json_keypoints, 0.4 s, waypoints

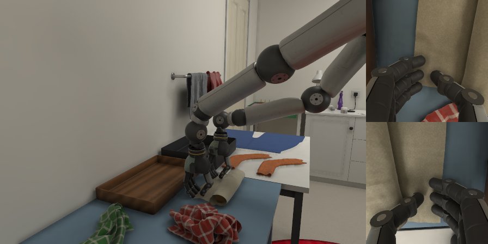R 605 -120 21, 0 14 -99, 100 0 0, 8, tips 0 -14 145, 23 12 146, 0 12 147, -23 13 146. L 618 60 21, 0 -13 -99, -100 0 0, 9, tips 0 14 145, 23 -12 147, 0 -12 147, -23 -13 147. Camera 283 869 448, 43 -88 -19, -90 -44 0
{"right": {"points": [604.9, -137.7, 139.8, 591.2, -120.4, 21.1, 619.0, -120.3, 21.1], "thumb": [0.0, -13.7, 145.1], "index": [23.0, 12.1, 146.2], "middle": [0.0, 11.8, 146.5], "ring": [-23.0, 12.7, 146.3]}, "left": {"points": [617.7, 75.8, 140.1, 603.5, 60.0, 21.1, 632.1, 60.0, 21.1], "thumb": [0.0, 14.0, 145.1], "index": [23.0, -11.5, 147.0], "middle": [0.0, -12.3, 146.7], "ring": [-23.0, -13.4, 146.6]}}

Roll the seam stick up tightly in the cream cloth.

{"right": {"points": [602.2, -137.9, 145.9, 589.4, -120.6, 27.0, 617.3, -120.5, 27.3], "thumb": [0.0, -13.6, 145.1], "index": [23.0, 12.4, 146.3], "middle": [0.0, 11.6, 146.4], "ring": [-23.0, 20.0, 148.9]}, "left": {"points": [613.2, 76.6, 143.5, 600.2, 60.7, 24.5, 628.6, 61.0, 24.7], "thumb": [0.0, 14.4, 144.9], "index": [23.0, -11.8, 147.1], "middle": [0.0, -12.4, 147.1], "ring": [-23.0, -18.4, 148.6]}}
